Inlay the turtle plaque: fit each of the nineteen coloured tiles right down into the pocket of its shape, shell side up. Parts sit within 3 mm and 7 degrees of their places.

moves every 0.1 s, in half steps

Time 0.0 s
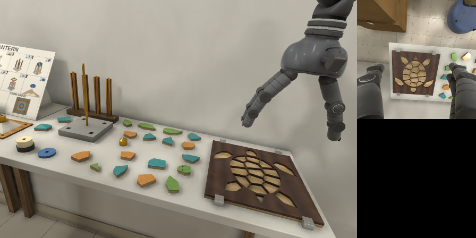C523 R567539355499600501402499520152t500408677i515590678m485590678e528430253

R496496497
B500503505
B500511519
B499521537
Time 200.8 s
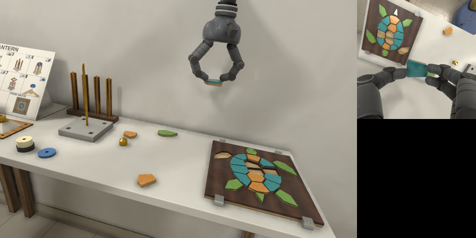C523 R535531412498600501401498490040t500468659i515530660m485531660e489421310

R621498456501510497500
R623498456501510497500
R619504457498510496500
R618514460498508496500
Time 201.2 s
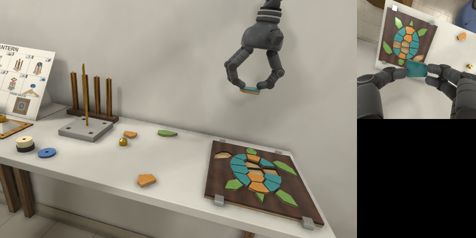C523 R561533403498600501400498497040t500468659i515530660m485531660e492426312

R609538464498508496500
R601562466501508497500
R586586471501508497500
R568602476501508497500
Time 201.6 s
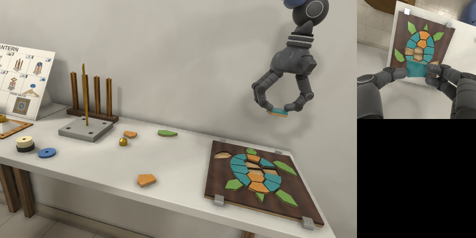C523 R582548397498600501400498503040t500468659i515530660m485531660e497438319

R549614483500508496500
R533620486500508496500
R522622489501506497500
R513618494502506499500
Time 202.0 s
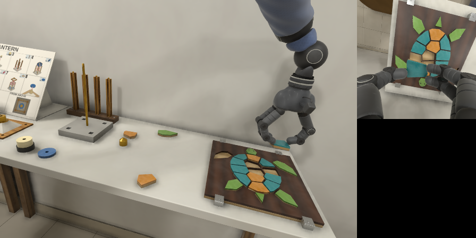C523 R589574395499600500400499508040t500468659i515530660m485531660e504454321

R505604496502506499500
R501586497501504497500
R498560496
R496538495
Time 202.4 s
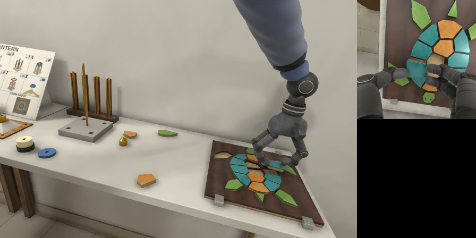C523 R591591394499600500401499510040t500468659i515530660m485531660e508466322

R495514498502502499500
hold
R496496497
hold
hold
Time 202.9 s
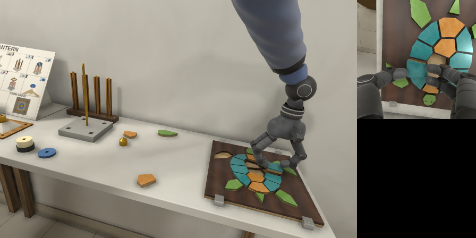C523 R590592394500600501401500511040t500468659i515530660m485531660e509467322

R496500495
R496506495500498500500
R496510495
R496510497
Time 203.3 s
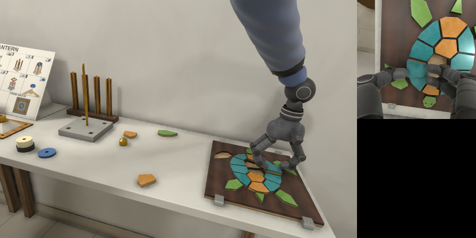C523 R590594394500600501401500510040t500468659i515530660m485531660e509468322

R496510497
R496508497
hold
hold
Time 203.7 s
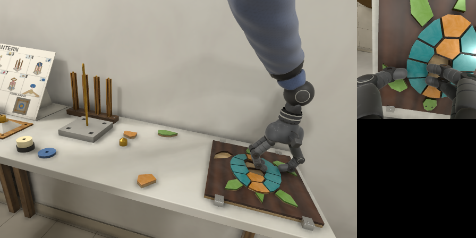C523 R590596394500600501401499510039t500469658i515531660m485531660e509470322

R496500495
Rt500502500i500497499m500498500
Rt500501500i500499500m500499500
Rt500499500i500501500m500501500
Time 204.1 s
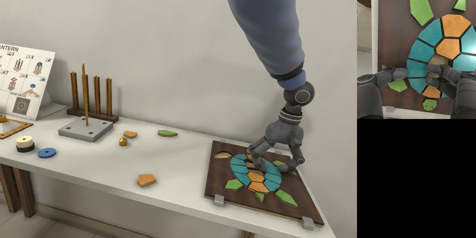C523 R590596394499600501401499510040t500468659i515531660m485530659e509470322

Rt500498499i500503500m500503500
Rt500497499i500504500m500504501
Rt500497500m500504502
hold
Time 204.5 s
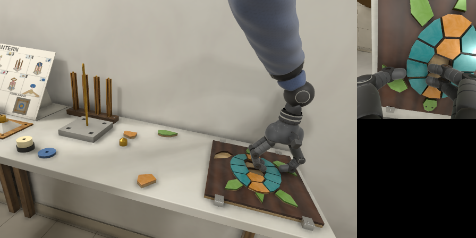C523 R590596394499600501401499510045t500466658i515534660m485532658e509470322

Rm500504503
hold
Rm500504503
Rm500504503
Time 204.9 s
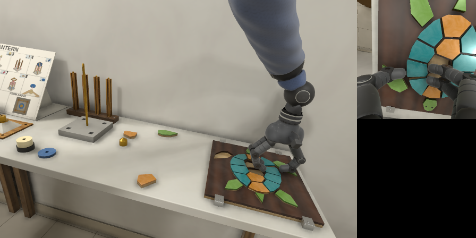C523 R590596394499600501401499510046t500465659i515534660m485533659e509470322

hold
Rm500504503
Rm500502501
Rm500498499
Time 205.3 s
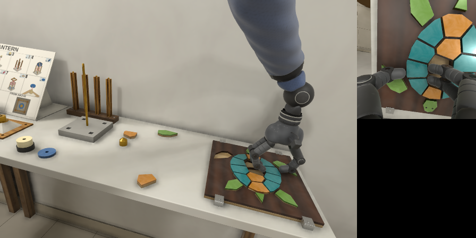C523 R590597394499600501401499510048t500465659i515534660m485537662e509470322

Ri500499500m500497498
R496484495500498500500t500501500m500498500
R494472496500496500500t500499500m500499499
R482462495500490500500t500501500i500499499m500499499e492478506
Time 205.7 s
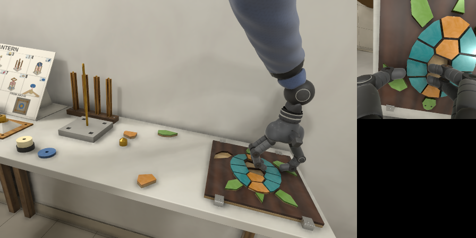C523 R590594394499600501400499509046t500465659i515534660m485534661e509468322

R468460489500482500500t500499500i500500499e489458496
R455460486500474500500e486448489
R439470481500466500500i500501500e487446482
R425482479500460500500
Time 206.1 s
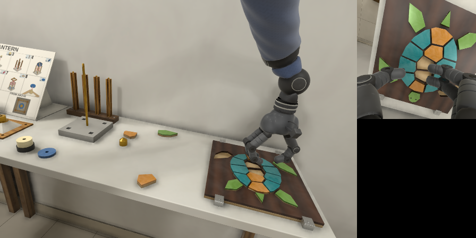C523 R583588393500600501400500494046t500464659i515534660m485533660e506455316

R413490478500452500500
R401494475498442501500
R396494473498436501500
R393494472499432503500
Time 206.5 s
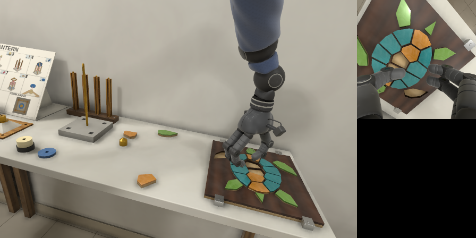C523 R561587388501600500413501451047t500464659i515534660m485533660e501440308

R394496474501430502500
R396498475501430502500
R398496474499430503500
R398496474499428503500
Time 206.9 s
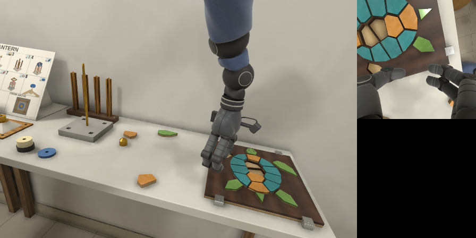C523 R542587383501600501444501417047t500464659i515534660m485533660e494427306

R396496475499428503500e465456515
R396496475499430503500
R395496476501432502500
R394496474501432502500
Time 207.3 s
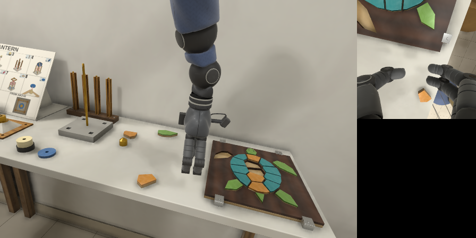C523 R517587378501600500500500400047t500464659i515534660m485533660e486416307

R393496472501434502500
R394498474499438503500
R402504477499448503500e503500492
R417512480499458503500e518516487
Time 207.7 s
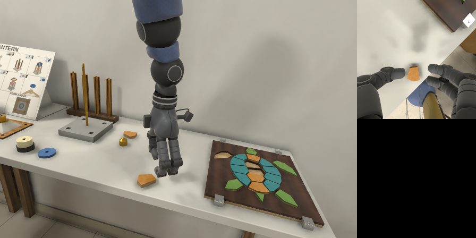C523 R495587372500600500544500410047t500464659i515534660m485533660e480410308

R441518484501470502500e518520500
R466522490500480500500e513520514
R484516494500490500500e513518514
hold
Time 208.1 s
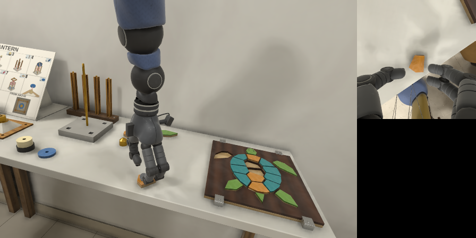C523 R486592371500600500559500419047t500464659i515534660m485533660e482412308

hold
R496496497
R497498499500500500500
R499504498
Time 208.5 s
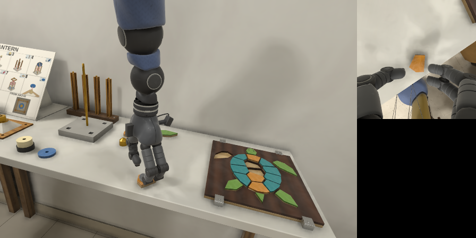C523 R486592370500600501559501419047t500464659i515534660m485533660e482412309

R499512498
R497520499
R497524499
R499520498
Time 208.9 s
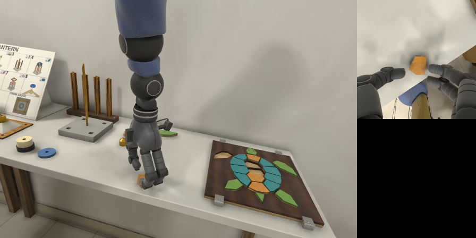C523 R486596371500600500559500419047t500464659i515534660m485533660e485416310

R499512498
hold
R496500497
hold
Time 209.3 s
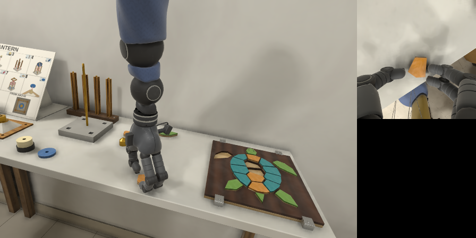C523 R486599371500600500559501419047t500464659i515534660m485533660e486417311

R499498498
hold
Rt500508500i500492500m500495500
Rt500510500i500490500
Rt500507500i500495500
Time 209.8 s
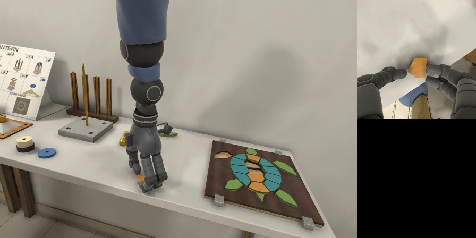C523 R486599371500600500559501419040t500468659i515531660m485531660e486418311

Rt500504500i500496501m500495501
Rt500498499i500500499
Rt500499499i500499500m500499500
Rt500502498i500498499m500499498
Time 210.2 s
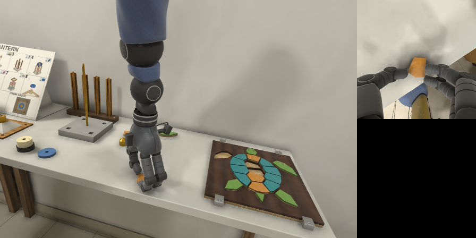C523 R486599371500600500559500419035t500470659i515527660m485527661e486418311

hold
Rt500504499i500497499m500498499
Rt500503499
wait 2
R499484498
R499470498500504500500
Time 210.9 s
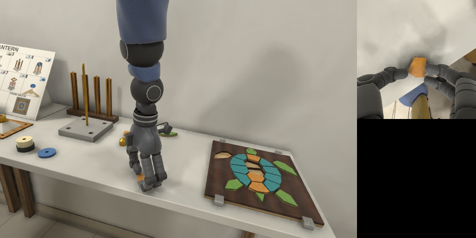C523 R486598371500600500559501419034t500470659i515527660m485528660e486417311

R509456500500520500500
R524450504500538500500
R546456508500558500500
R564468513500572500500e512510479
